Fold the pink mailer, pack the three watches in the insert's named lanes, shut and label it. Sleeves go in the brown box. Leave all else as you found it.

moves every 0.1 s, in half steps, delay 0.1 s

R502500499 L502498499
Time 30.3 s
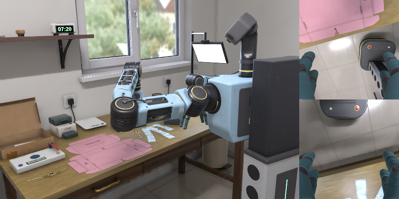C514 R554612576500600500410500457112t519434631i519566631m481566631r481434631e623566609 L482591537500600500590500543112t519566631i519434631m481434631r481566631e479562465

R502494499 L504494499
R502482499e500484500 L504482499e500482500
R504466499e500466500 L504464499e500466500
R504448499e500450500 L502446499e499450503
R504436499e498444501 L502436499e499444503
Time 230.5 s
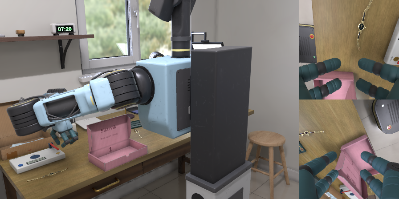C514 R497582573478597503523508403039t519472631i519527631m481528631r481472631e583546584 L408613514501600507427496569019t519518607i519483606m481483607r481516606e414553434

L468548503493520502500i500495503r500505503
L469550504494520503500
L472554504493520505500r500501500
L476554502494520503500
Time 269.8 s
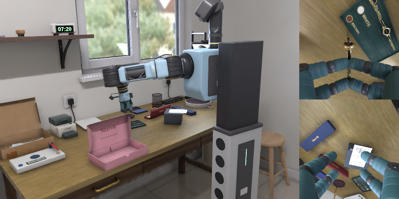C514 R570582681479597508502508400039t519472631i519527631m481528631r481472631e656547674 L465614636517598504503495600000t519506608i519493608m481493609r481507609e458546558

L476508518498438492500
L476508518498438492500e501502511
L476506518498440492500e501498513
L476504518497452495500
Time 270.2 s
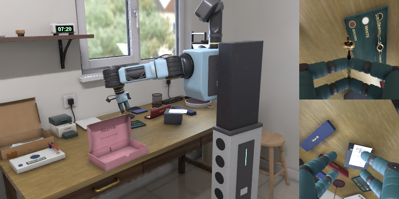C514 R570582681479597508502508400039t519472631i519527631m481528631r481472631e656547674 L460616640521597509464498593000t519506608i519493608m481493609r481507609e458547560

L479504516498468497500
L485504511
L491502508
hold
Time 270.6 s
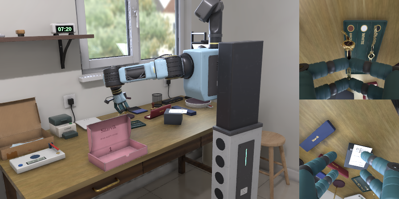C514 R570582681479597508502508400039t519472631i519527631m481528631r481472631e656547674 L457616642521597512449501586000t519506608i519493608m481493609r481507609e458547562

hold
hold
hold
hold
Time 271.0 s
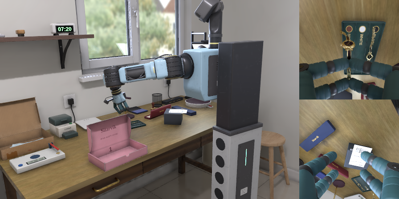C514 R570582681479597508502508400039t519472631i519527631m481528631r481472631e656547674 L456617643521597512448500585000t519506608i519493608m481493609r481507609e458547562

hold
L502498499
hold
hold
L502508499
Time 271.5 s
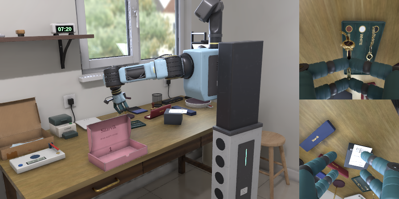C514 R570582681479597508502508400039t519472631i519527631m481528631r481472631e656547674 L456617643521597512448500585000t519506608i519493608m481493609r481507609e458547562

L505516502
L517518506
L528514514
L537508520
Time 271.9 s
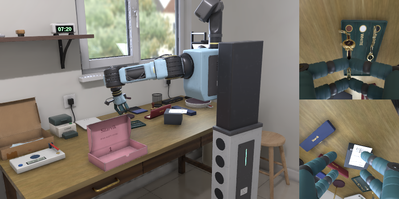C514 R570582681479597508502508400039t519472631i519527631m481528631r481472631e656547674 L458619644521597512448500585000t519506608i519493608m481493609r481507609e459548563

L541506523502500499500
L541506523
L539510519
L538512518
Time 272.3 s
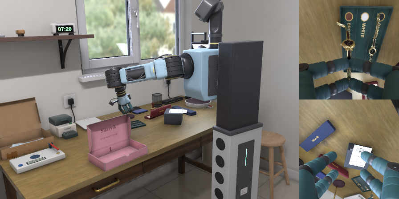C514 R570582681479597508502508400039t519472631i519527631m481528631r481472631e656547674 L464620648521597513448500585000t519506608i519493608m481493609r481507609e459549566

L536514519
L533516518
L530518517
L529520515
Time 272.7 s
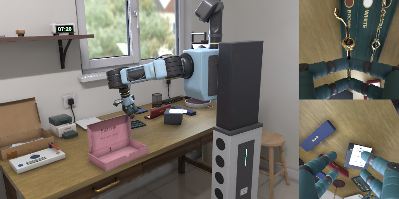C514 R570582681479597508502508400039t519472631i519527631m481528631r481472631e656547674 L469623651521597513448500585000t519506608i519493608m481493609r481507609e460550569

L529520515
L526520513
L526522513
L522524511
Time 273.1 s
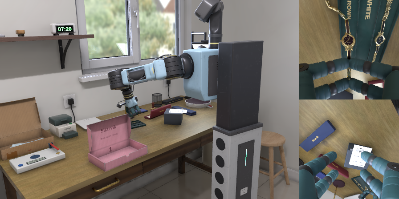C514 R570582681479597508502508400039t519472631i519527631m481528631r481472631e656547674 L474626654521597513448500585000t519506608i519493608m481493609r481507609e462552572

L522524511
L519526510
L518526508
L516526507
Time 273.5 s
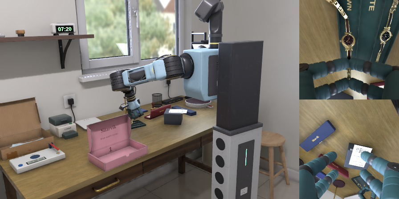C514 R570582681479597508502508400039t519472631i519527631m481528631r481472631e656547674 L477631656521597513448500585000t519506608i519493608m481493609r481507609e463554575

L515528506
L515536506
L515542506499500503500
L503538501494500513500
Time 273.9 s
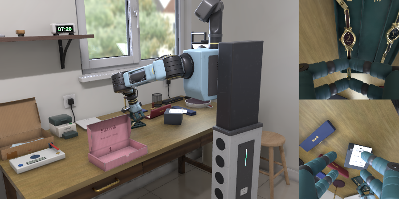C514 R570582681479597508502508400039t519472631i519527631m481528631r481472631e656547674 L479636657521597513448500585000t519506608i519493608m481493609r481507609e465557577

L493530492488500523500
L481520488483500530500
L478514485483500530500
L482508489488500523500
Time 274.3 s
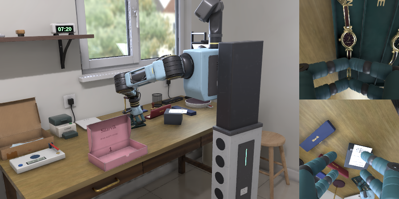C514 R570582681479597508502508400039t519472631i519527631m481528631r481472631e656547674 L478641656510599506448500585000t519506608i519493608m481493609r481507609e467558581

L492502493492500514500t500498499i500503498m500503498r500497498
Lt500499500i500501500m500501500r500499500
Lt500507501i500493501m500494501r500506501
Lt500510500i500491500m500491500r500509500
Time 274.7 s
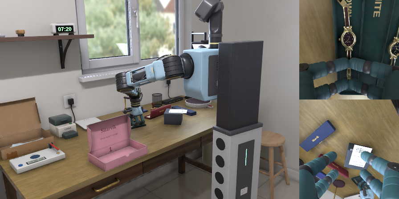C514 R570583681479597508502508400039t519472631i519527631m481528631r481472631e656547674 L476642655502600501448500585000t519506609i519493609m481493609r481507609e468557584

Lt500509500i500492500
Li500495500
Lr500503500
Lm500499500
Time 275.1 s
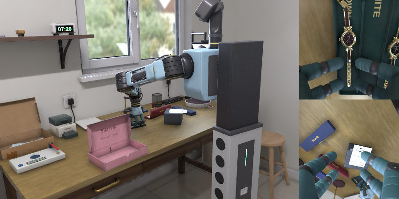C514 R570583681479597508502508400039t519472631i519527631m481528631r481472631e656547674 L476642655502600501448500585016t519516609i519484609m481485609r481515609e468557584

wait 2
L501482497
L500466496t500504500i500496500m500496500r500504500
L492458491
L480462481
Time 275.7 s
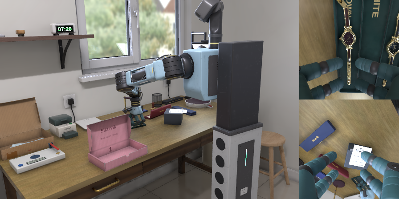C514 R570583681479597508502508400039t519472631i519527631m481528631r481472631e656547674 L476640655502600501448500585017t519517609i519483609m481484609r481517609e468556583

L466474469m500498500
L453484458
L447492452
L444496449498500501500
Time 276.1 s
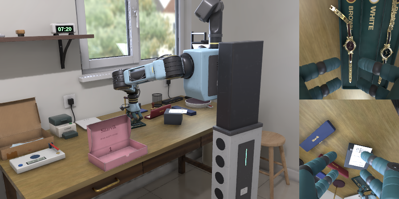C514 R570583681479597508502508400039t519472631i519527631m481528631r481472631e656547674 L470635650501600501448500585024t519520609i519480609m481480609r481520609e464553576

L441498448
L441498448
L445498451
L451498454e488488467
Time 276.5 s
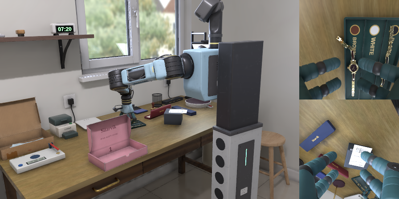C514 R570582681479597508502508400039t519472631i519527631m481528631r481472631e656547674 L462635643501600500448500585024t519520609i519480609m481480609r481520609e461552571

L460498463499500503500
L470498471
L482498480
hold
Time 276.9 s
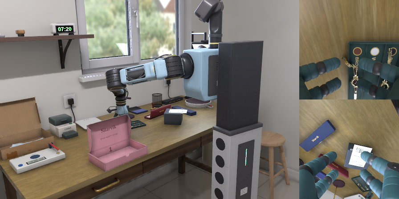C514 R570582681479597508502508400039t519472631i519527631m481528631r481472631e656547674 L455635637501600500448500585024t519520609i519480609m481480609r481520609e460550566

hold
hold
hold
L505502497498476501500t500499499i500502499m500502499r500498499
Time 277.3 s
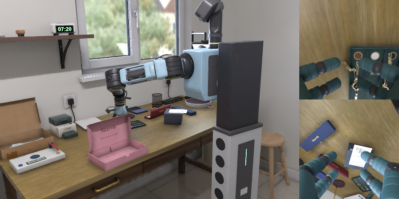C514 R570582681479597508502508400039t519472631i519527631m481528631r481472631e656547674 L453635636500600500448500585024t519520609i519480609m481480609r481520609e459550565

L509506495498454501500t500497499i500504498m500504498r500496498
L511508491497436502500t500499500i500501500m500501500r500499500
L515510489497430502500t500498500i500503499m500503499r500497499
L515512489497428502500t500500501i500500501m500500501r500500501
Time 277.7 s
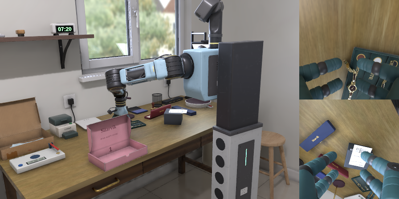C514 R570582681479597508502508400039t519472631i519527631m481528631r481472631e656547674 L455636635500600498425501567020t519518608i519482608m481482608r481518608e460551565

L516514491497426502500t500498499i500503499m500503499r500497499
L512516493497426502500t500499500i500501500m500501500r500499500
L510518494495430503500t500498499i500503499m500503499r500497499
L504518495497446502500t500500501i500499501m500499501r500501501
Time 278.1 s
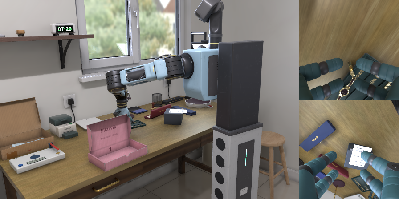C514 R570582681479597508502508400039t519472631i519527631m481528631r481472631e656547674 L456638633500600496407501536017t519517608i519484608m481484608r481516608e460552565

L502516496498464501500
L501514497498480501500
hold
L502504499
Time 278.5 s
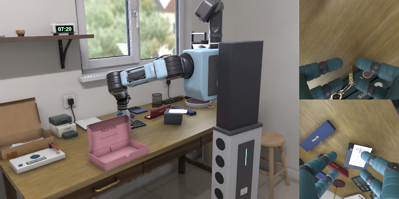C514 R570582681479597508502508400039t519472631i519527631m481528631r481472631e656547674 L457641633500600495401501516017t519517609i519483609m481483609r481517609e461554566

Lt500495500i500505500m500505500r500495500
L502500499
Lt500495500
Lt500495500i500505500m500505500r500495500
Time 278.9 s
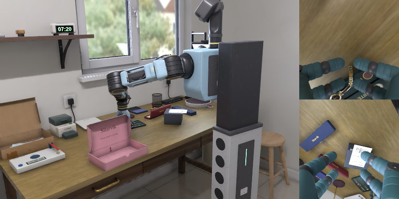C514 R570582681479597508502508400039t519472631i519527631m481528631r481472631e656547674 L457641633500600494401500515010t519513609i519487609m481487609r481513609e461554567

Lt500495500i500505500m500505500r500495500
Lt500495500
Lt500495500i500505500m500505500r500495500
Lt500496500i500505500m500505500r500501500
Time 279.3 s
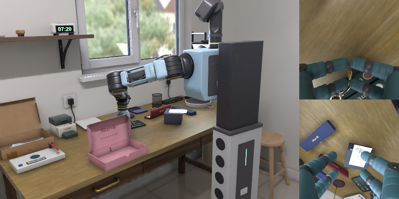C514 R570582681479597508502508400039t519472631i519527631m481528631r481472631e656547674 L457641633500600494401500515000t519507609i519492609m481492609r481509609e461554567

Lt500500499i500501499m500501499r500499499
Li500501498
Lt500498498i500503497m500502498r500496498
Li500503499m500502499r500496499
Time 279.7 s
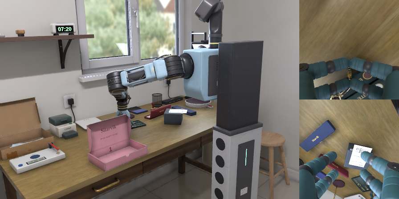C514 R570582681479597508502508400039t519472631i519527631m481528631r481472631e656547674 L457641633500600494401500515000t519507609i519493608m481493608r481508608e461554567

Li500503499
hold
hold
hold
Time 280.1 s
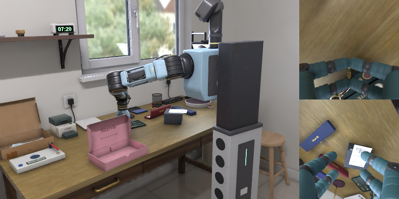C514 R570582681479597508502508400039t519472631i519527631m481528631r481472631e656547674 L457641633500600494401500515000t519506609i519493609m481493609r481507609e461554567

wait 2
L502494499496500500500i500502499
L502486499489500501500t500499499
L501480502486500503500
L501478502481500504500
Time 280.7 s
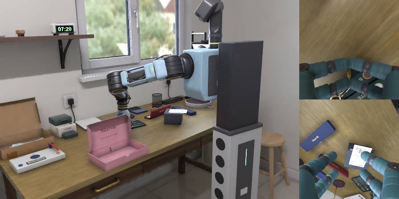C514 R570582681479597508502508400039t519472631i519527631m481528631r481472631e656547674 L457640633499600491401501515000t519506609i519493609m481493609r481507609e461554568

L501478502481500504500
L501478502481500504500i500501499
L503484501
L502490499
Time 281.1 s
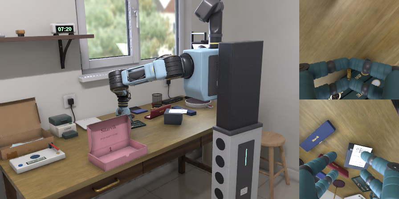C514 R570582681479597508502508400039t519472631i519527631m481528631r481472631e656547674 L457637634498598483401500515000t519506609i519493609m481493609r481507609e462553572

hold
hold
hold
hold
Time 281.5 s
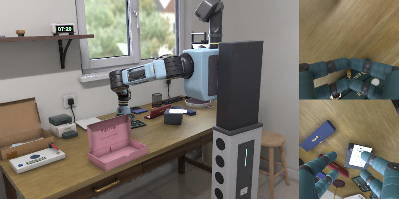C514 R570582681479597508502508400039t519472631i519527631m481528631r481472631e656547674 L457636634497598480401500515000t519506609i519493609m481493609r481507609e462553574

L499498498500504500500
L496498500496522500500t500499499
L489496501494540501500
L485494506494556501500
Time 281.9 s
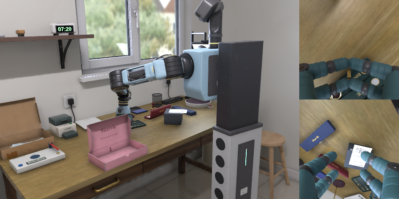C514 R570582681479597508502508400039t519472631i519527631m481528631r481472631e656547674 L457636634496598479402500518000t519506609i519493609m481493609r481507609e463553574

L482494508497562502500
L483494510498564501500e500488509
L483496510499566503500
L482496513501566502500
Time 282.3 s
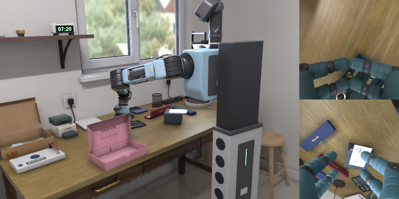C514 R570583681479597508502508400039t519472631i519527631m481528631r481472631e656547674 L454636635489597479413501548000t519506609i519493609m481493609r481507609e463552576

L484498512501566502500
L486498515500566500500
L487500514500562500500
L487502510500542500500
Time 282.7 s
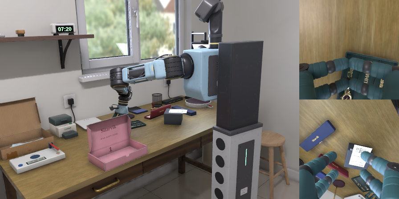C514 R570582681479597508502508400039t519472631i519527631m481528631r481472631e656547674 L451635637482597485436500577000t519506609i519493609m481493609r481507609e463550576

L488504500
L489506493501504502500
L490508490501496502500
hold
